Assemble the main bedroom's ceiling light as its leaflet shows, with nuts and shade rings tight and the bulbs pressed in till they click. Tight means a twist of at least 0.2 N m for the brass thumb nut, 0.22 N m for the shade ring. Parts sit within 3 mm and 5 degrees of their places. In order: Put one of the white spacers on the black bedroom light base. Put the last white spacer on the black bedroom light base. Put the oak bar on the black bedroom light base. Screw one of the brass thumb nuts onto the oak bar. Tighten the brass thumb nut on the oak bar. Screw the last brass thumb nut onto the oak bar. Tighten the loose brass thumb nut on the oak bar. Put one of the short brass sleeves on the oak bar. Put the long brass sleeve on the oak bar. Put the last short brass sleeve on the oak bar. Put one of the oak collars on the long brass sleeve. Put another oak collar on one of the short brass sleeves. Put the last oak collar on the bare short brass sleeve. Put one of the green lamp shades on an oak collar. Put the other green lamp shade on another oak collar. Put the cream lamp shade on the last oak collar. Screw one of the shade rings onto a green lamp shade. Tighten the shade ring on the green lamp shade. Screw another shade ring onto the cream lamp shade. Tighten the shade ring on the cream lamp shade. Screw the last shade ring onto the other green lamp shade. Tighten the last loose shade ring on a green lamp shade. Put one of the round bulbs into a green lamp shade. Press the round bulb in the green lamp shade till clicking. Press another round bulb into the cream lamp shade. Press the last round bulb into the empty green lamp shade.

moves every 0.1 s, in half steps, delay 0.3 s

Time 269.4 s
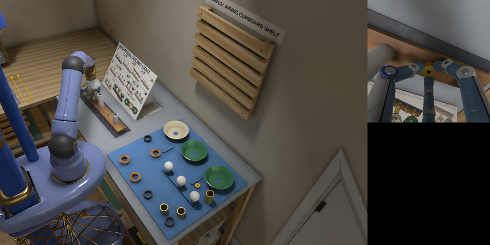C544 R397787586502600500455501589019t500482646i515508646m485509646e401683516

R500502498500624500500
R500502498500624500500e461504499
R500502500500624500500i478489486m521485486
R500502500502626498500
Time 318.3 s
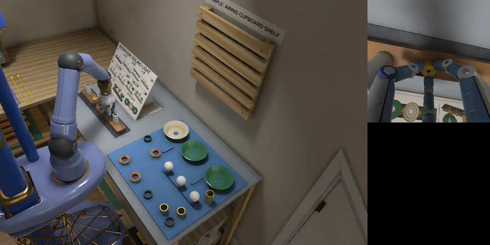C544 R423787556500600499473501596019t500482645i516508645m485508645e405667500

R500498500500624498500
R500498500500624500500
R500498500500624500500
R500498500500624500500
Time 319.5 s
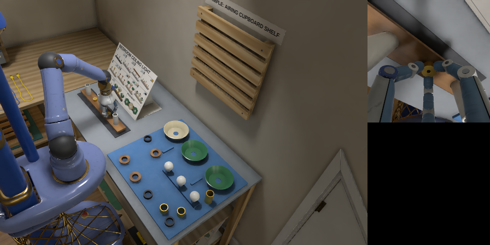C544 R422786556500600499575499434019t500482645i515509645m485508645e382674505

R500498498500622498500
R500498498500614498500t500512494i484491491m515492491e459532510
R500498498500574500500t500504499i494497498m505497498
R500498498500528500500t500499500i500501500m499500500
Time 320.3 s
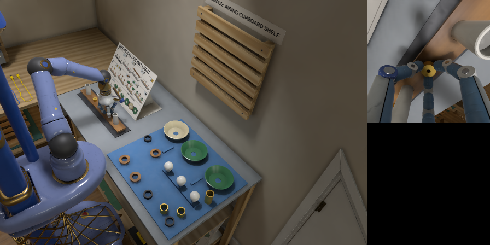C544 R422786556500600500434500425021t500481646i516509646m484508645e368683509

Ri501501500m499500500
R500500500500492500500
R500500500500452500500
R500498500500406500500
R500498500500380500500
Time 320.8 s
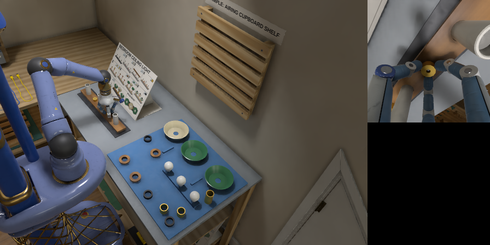C544 R422786556500600500435500424025t500479645i518510645m482509644e368683509

R502498500500376500500
R502498500500376500500t500499501i502501501m499502501e537476489
R500498500500376502500t500498501m498502501
R498500500500378502500m498502501
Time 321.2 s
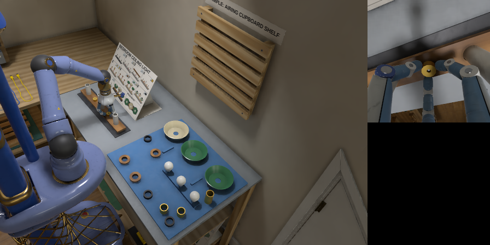C544 R422786556501600500496500400026t500479645i518511645m482509645e374679507

R500498500500378500500m498501501
R500498500500376500500t500499501i501501500m499501501
R500500500500376500500t500499501m499501501
R502500500500376500500e535486493
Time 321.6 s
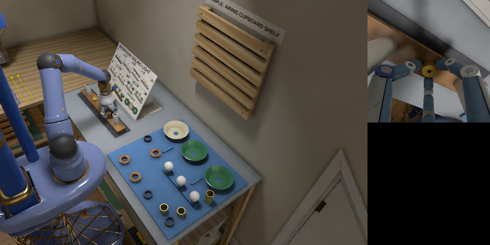C544 R422786556500600500575499434030t500477646i520512646m480511645e382674505

R502498500500378500500t500499500
R500498500498376502500
R500500500498376502500
R500500500500378500500
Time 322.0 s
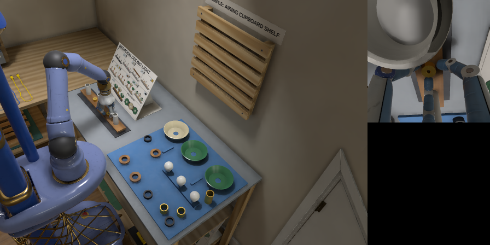C544 R422786556501600500598499518032t500476647i521512646m479512647e390670503

R500500500500376500500e529494492
R500498500500378500500
R500498500500378502500
R500500500500378502500
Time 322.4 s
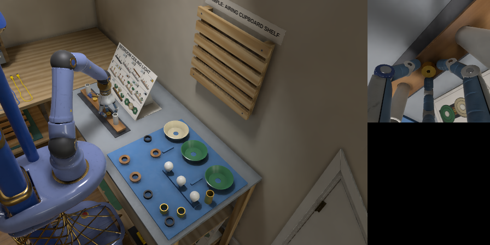C544 R422786556501600499547500588033t500475647i521512646m479512647e398668501

R502500500498376500500
R500500500500376500500
R500498500500378500500e527500493
R500498500500376500500
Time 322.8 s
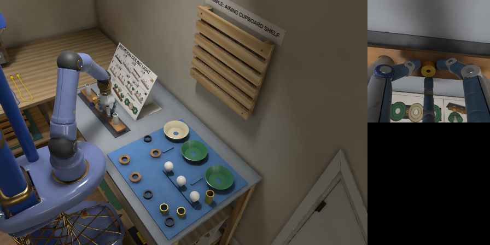C544 R422787556500600500460501592033t500475647i521512646m479512647e405667500

R500500500500376500500
R502500500500378500500
R500500500500378500500t500503500i499499500m502499500
R500500500500376500500t500505500i497498500m504498500
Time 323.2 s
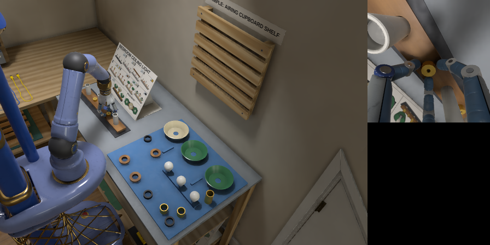C544 R422786556501600499403501526033t500475647i521512646m479512647e411667498

R500500500500386500500m504498500e526504495
R500500500500426500500t500504500i497498500m504498500
Rt500502499i498499499m503498499
R500498498500496500500t500507497i491494496m510494495
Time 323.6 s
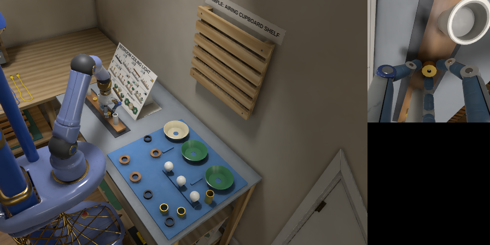C544 R423787556501600499413500450029t500478647i520512646m480511647e419668497

Rt500514493i482490490m518490489
Rt500518491i478487486m523487485
R500498500i479488487m522488486
hold
Rt500511495i486492493m515492492
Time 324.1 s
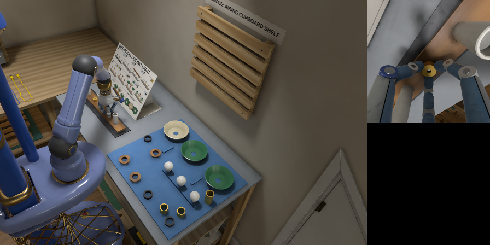C544 R423787556501600499434500425020t500482646i516509645m485508646e421668496

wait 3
R500496498500550500500
R500496498500600500500
R500498498500622500500t500512494i484491491m516491491
R500498498500624500500t500514493i482491490m518490490
R500498498500624500500t500516492i481490489m519489488
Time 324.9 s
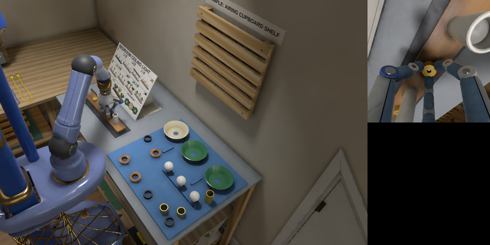C544 R423787556501600499418500443020t500482646i516509646m485509646e420668497

R500498500500624500500i480489488m520488487
R500498500500622500500e463498507
R500496500500624500500i481490489m519489488
R500496498500624500500
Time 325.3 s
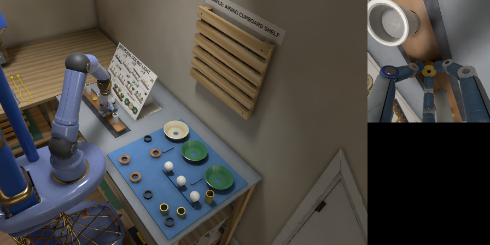C544 R423787556501600499404501528019t500483646i516509645m485509646e413667498

R500498498500622500500
R500498500500622500500
R498498500500624500500
R498498500500624498500
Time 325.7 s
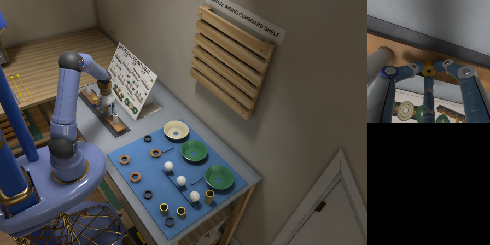C544 R423787556500600499462501592019t500483646i516509645m485509646e406667499

R500498500500624498500t500514492i482490489m518489489e459506508
R500498500500624500500
R500498500502624500500
R500498500500624498500t500516492i481489488m520488487
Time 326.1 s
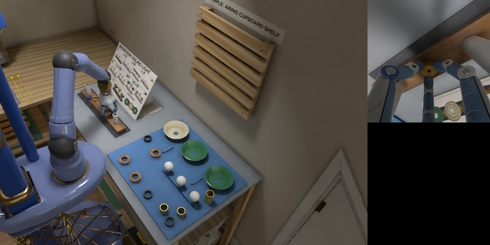C544 R422786556501600499548501588019t500483646i516509645m485508646e400668501

R500498500500622498500i480489488m521488487
R500498500500622500500e457514508
R500498500502624500500t500517491
R500498500500624498500
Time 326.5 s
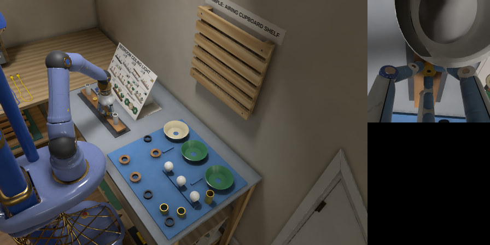C544 R422786556501600499599500517019t500483645i516509645m485508646e392670503

R500498498500624498500
R500498498500622500500
R500498498500624500500
R502498498500624500500e456528513
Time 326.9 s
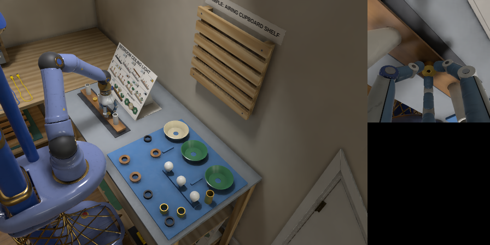C544 R422786556500600500581500442019t500483645i516509645m485508646e384673505

R500498498500624498500
R500498498500622498500
R502498498500616500500t500513494i484492491m516491491
R500498498500574500500t500505498i494497497m506497497
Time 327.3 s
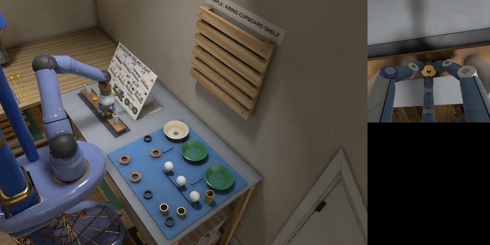C544 R422786556500600500494500400019t500483645i516509645m485508646e375678507

R500498498498528500500t500499500i501500500m499500500
Rt500499500i501501500m499501500
Rt500499500i501501500m499501500
Rt500498500i501501500m499501500
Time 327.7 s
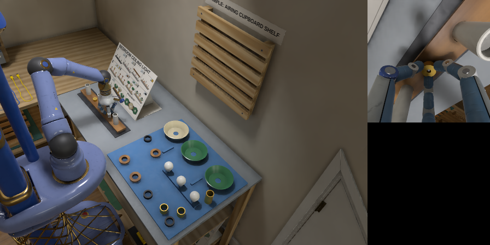C544 R422786556501600500434500425021t500482646i517509645m484509646e369683509

Rt500498499i502501499m498501499
Ri501501500
Ri501501500m498501500
Rt500499501i501501501m498502501
R500500500500492500500t500498501i502501501
R500500500500450500500i502501501m498501501
R502498500500406500500
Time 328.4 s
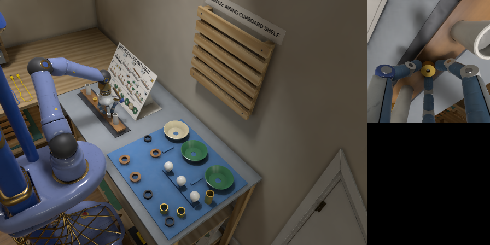C544 R422786556500600499434500425027t500478645i519511645m481510645e369683509

R500498500500384502500
R500498500500376502500e535472489
R500498500502378500500m500501500
R500500500502376500500
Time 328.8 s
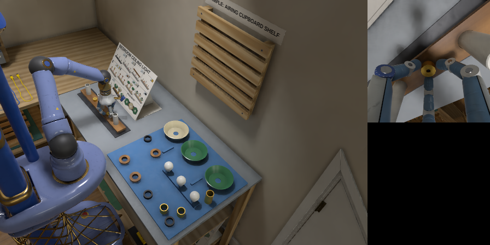C544 R422786556500600499463499407031t500476646i521511646m479512647e372681508

R500500500500376500500
R500498500500378500500
R500498500500378500500
R502498500500378502500
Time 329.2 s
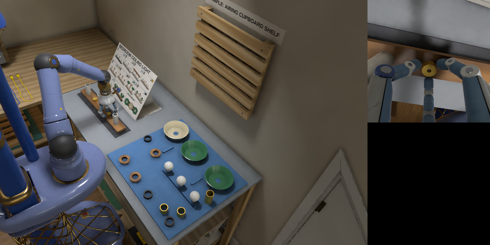C544 R422786556501600500539500408032t500476646i521512646m479512647e379675506

R502500500498376502500e535488493
R500498500500378500500
R498500500500378500500
R500500500500378500500
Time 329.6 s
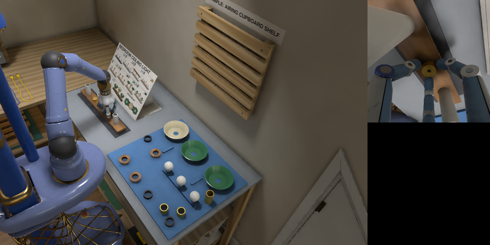C544 R422786556501600500596499472032t500476646i521512646m479512647e388671503

R502500500500380500500
R500498498498378500500
R500498500498378500500
R500498500500378502500e529496494
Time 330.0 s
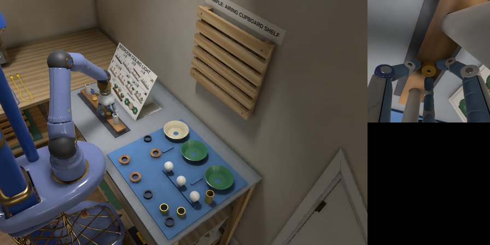C544 R422786556501600500575500566032t500476646i521512646m479512647e395669502

R500500500500376502500
R500500500500376500500
R502500500500378500500
R500498500500380500500
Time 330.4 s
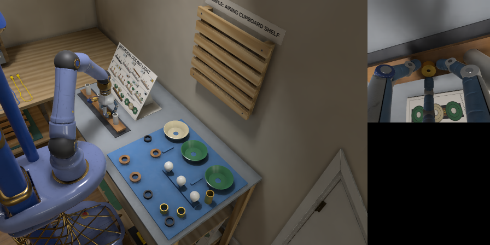C544 R422786556501600499497501600032t500476646i521512646m479512647e402667500

R500498500500378500500
R500500500500378500500
R502500500500378500500
R500500500500378500500t500502500i498499500m502498500e526504495
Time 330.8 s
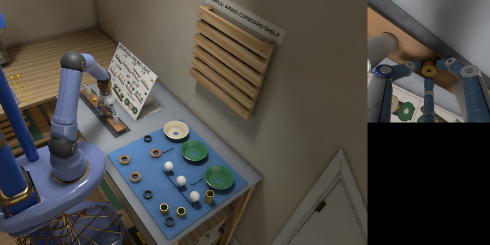C544 R423786556501600500427501569032t500476646i521512646m479512647e410667499

R500500500500378500500t500504500i496498500m504497500
R500500500500386500500t500504500m504497500
R502500500500428500500t500500501i499500500m501499500
R500500500500472500500t500505498i493496497m507496497
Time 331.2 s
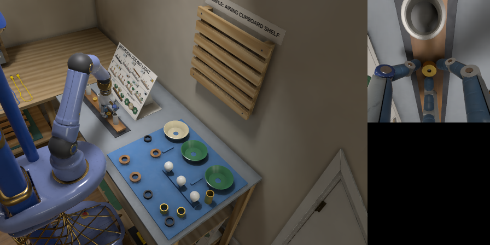C544 R423786556501600500403501476031t500476646i521511646m479512647e416667497

Rt500511495i485492492m515492492
Rt500517491i478487486m523488486
Rt500516492i478487486m522488486
Rt500513494i481490489m519489489
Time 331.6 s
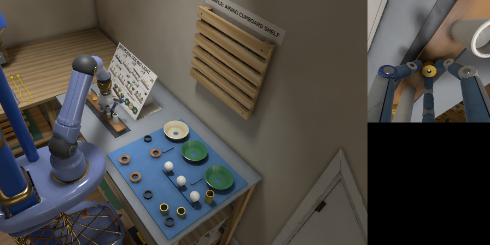C544 R423787556501600499430500429024t500480646i517510646m482510647e420668496

R500496500500508500500t500512494i482491490m517490490
R500498500500550500500t500514492i479489487m520488487
R500498500500596500500t500515493m521488487
R500498500500618500500t500516491i477487485m523487485
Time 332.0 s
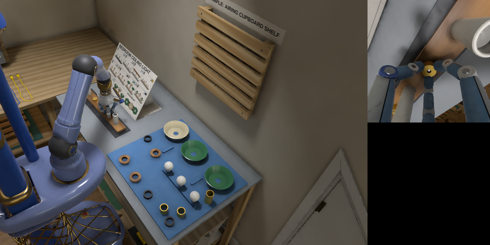C544 R423787556501600499429500429019t500483645i516509645m485509645e420668497

R500498498500622500500t500520489i473485481m526485481
R500498498500624500500t500522487i470484478m529484478
R500498498500624500500t500523486i469484477m530483477e461498507
R500498500500624500500t500523487
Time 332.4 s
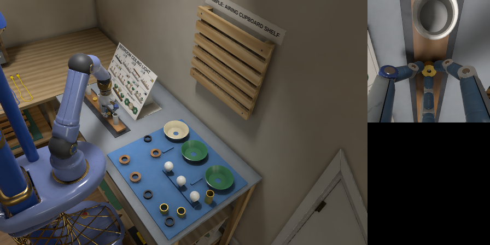C544 R423787556500600499401500489019t500483645i516508645m485508645e416668497

R500496500500622500500
R500496500500624500500
R500498498500624500500
R500498498500624500500
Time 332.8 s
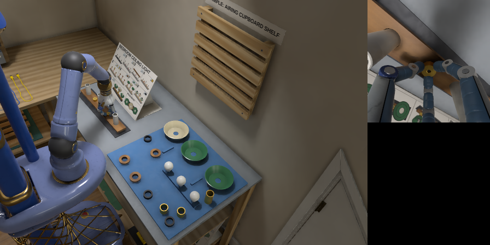C544 R423787556500600500429501571018t500483645i515509645m485508645e409667499

R500498500500622500500
R500498500500624500500t500522487i471483478m530484478e461506509
R500498500500622500500
R500498500500624500500
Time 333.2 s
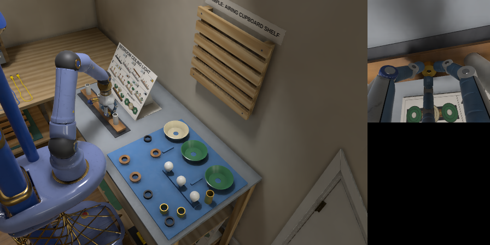C544 R422787556500600500511500599018t500483645i515509645m485508645e403668500

R500498498500622500500
R500498498500622498500
R500498498500622498500
R500498500500624500500e457516510
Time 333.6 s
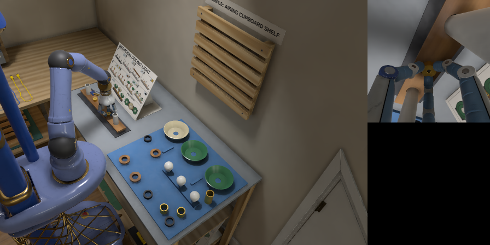C544 R422787556500600500578500563018t500483645i515508645m485508645e395669502

R500498500500624500500
R500498500500624500500
R500498498500622500500
R500498498500624498500i470485478m529483478
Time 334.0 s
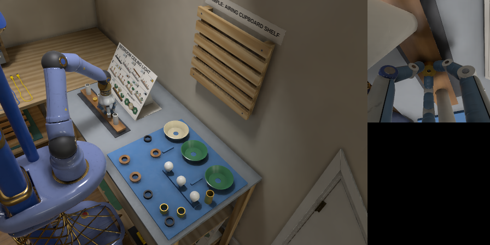C544 R422787556500600499598500479018t500483645i516508645m485508645e387671504

R500498498500624498500
R500498498500622500500e455528511
R500498498500624500500
R500498498500624498500
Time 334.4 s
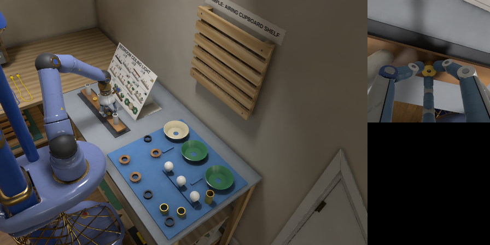C544 R422786556500600500544500410018t500483645i516508645m485508645e379675506

R500498498500616500500t500517491i476488485m523488485
R500498498500572500500t500506497i491495496m508495496
R500498498498528500500t500499500i501500500m499500500
Rt500499500i501501500
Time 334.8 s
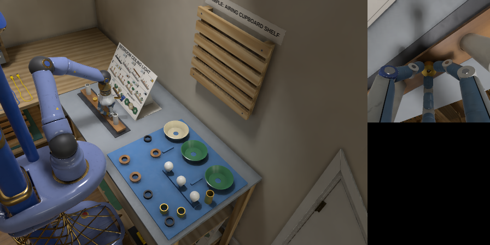C544 R422786556501600500458500409018t500483645i515509645m485508645e371682508

Rt500499500i501502500m499501500
Rt500499500i501501500m499501500
Rt500499499
hold
R500500500500492500500
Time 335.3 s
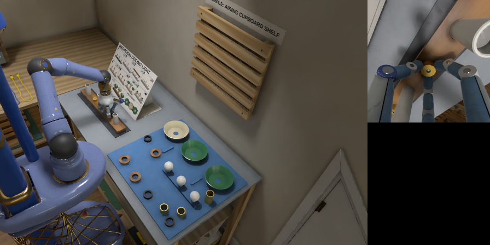C544 R422786556500600499431500428025t500479646i518510646m482509646e368684509

R500498500500450500500
R502496500500406500500
R502496500500382500500e532470488
R500496500500380502500
R500496500500378502500t500501501i501501500
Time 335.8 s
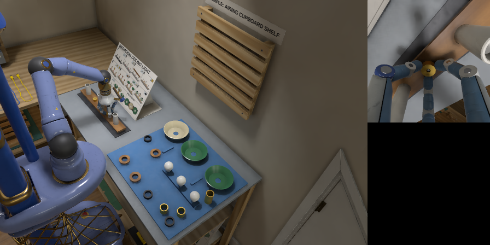C544 R422786556500600499442500419025t500479645i518510646m482509646e369683509

R500494500500378502500t500500501m498501500
R500496500502380500500t500499501i501501500m498502500e534476487
R500496500502378500500t500498500i501501500
R500496498500378500500t500498501i502501501
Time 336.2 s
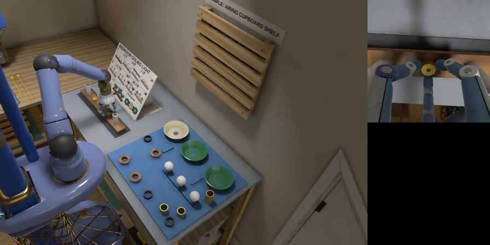C544 R422786556500600499524499403026t500479645i518510646m482509646e377677506

R502496498498386500500t500501501i499499501m502500501
R500496500500428500500t500503501i497498501m503499501
R500498500500472502500t500504500i496498500m504498500
R500500500t500505500i495497500m505497500
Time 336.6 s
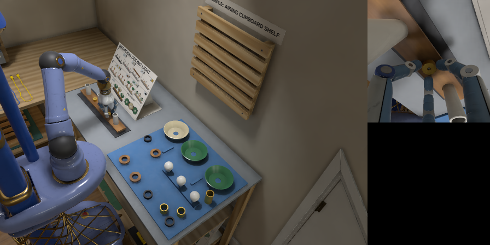C544 R422785556501600500590499457029t500477646i520511646m480511646e385672503

Rt500505500i495498500m505497500
Rt500505498i492496497m507496497
Ri493496496
Rt500506497i491494495m508495496
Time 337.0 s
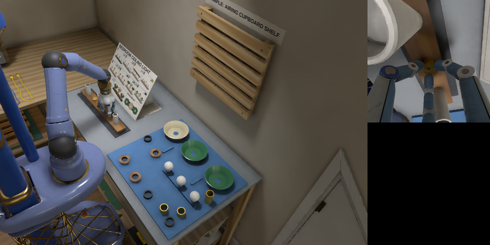C544 R422785556500600499599500488020t500482647i516509647m484509647e388670503

Ri492496497
Rt500504499i493496497
Rt500504499i492496497m507496497
Ri491495496m508496496
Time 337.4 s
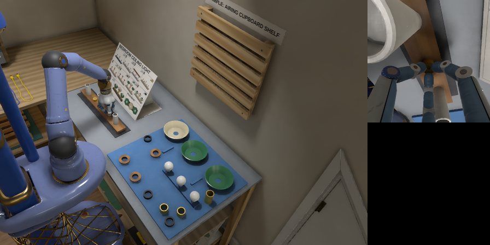C544 R422784556500600500599500488012t500486645i513507645m488507645e389670503

R498510498t500506498i490494495m509495495
R498516498500502500500t500506497i489494494m511494494
R498520500500510500500t500507496i488493493
R498524500498522500500t500508496i487493493m513493493
R498524500498538500500t500509496i485492492m513492493
R498524500498552500500t500510496m514492492e477520517
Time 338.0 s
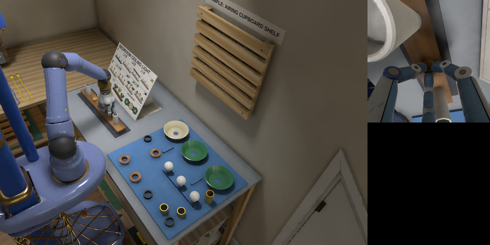C544 R422784556500600500599500487011t500487645i512507646m488507645e388670503

R498524500498568500500t500511495i483491491m515491491
R498524500498578500500i482491490m516491490
R500524502498584500500t500512494i481490489m517490490
R500524502498584500500t500513493i480489488m518489488
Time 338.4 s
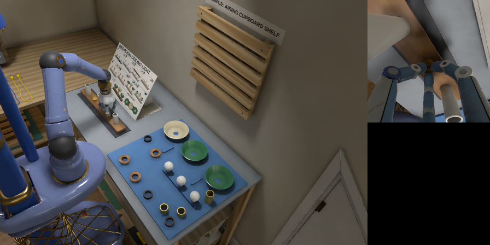C544 R422784556500600500591500458011t500487645i513507645m488507645e386671503

R502524502498578498500t500514493m519489488
R502524502498568498500t500515492i478488486m520488487
R502524502500558498500m521488486
R504524501500552500500t500516491i476487485m522487485
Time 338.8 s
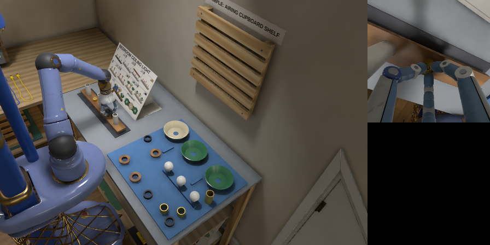C544 R422784556500600500552500415011t500487645i513506645m488507645e381674505

R504524501498546500500t500517491i476487484
R504524501498540500500t500518490i475487483m523486483e483524516
R504524501498534498500
R506524501498528500500
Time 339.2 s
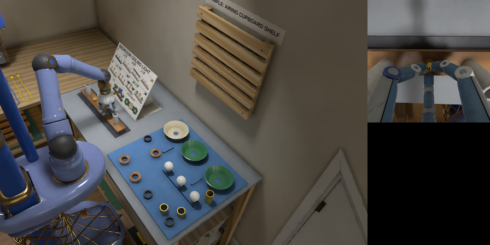C544 R422784556500600500515500401011t500487645i513506645m488507645e377676506

R506524501500518500500
hold
Ri474486482m524485483
hold
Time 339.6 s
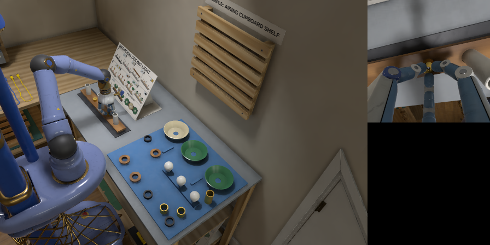C544 R422784556500600500496500400011t500487645i513506645m489507645e374678507

hold
R504516501
R502510502
R502506502t500512494i481491489m517490489
R502498502t500499499i496499497m502498497
R502480502t500490502i506506501m491504501
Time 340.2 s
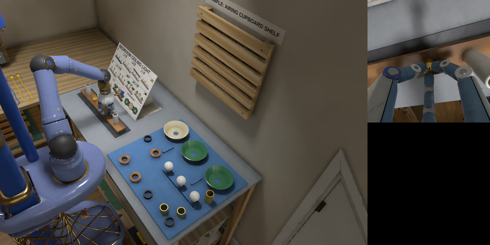C544 R422784556500600500494500400011t500487645i513506645m489507645e374678506

R502456502t500488502i508507501m489505501
R500438498i509506502
R503432495t500497500i504502501m496502501
R519440480498494500500t500495500i506503501m495503501
